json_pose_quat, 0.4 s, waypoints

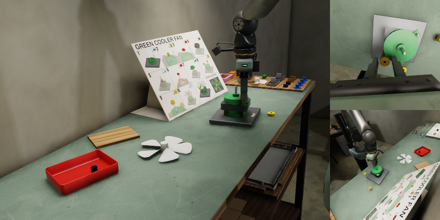R 423 -120 97, 0 0 -100, 34 -94 0, 33. Base. Camera 79 846 404, 53 -78 -33, -84 -54 -7
{"arm": {"position": [0.423, -0.120, 0.097], "rotation": [0.001, -0.985, -0.171, -0.001], "gripper": 0.033}, "base": [0.000, 0.000, 0.000]}

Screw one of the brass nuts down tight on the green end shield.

{"arm": {"rotation": [0.001, -0.817, -0.576, -0.001]}}
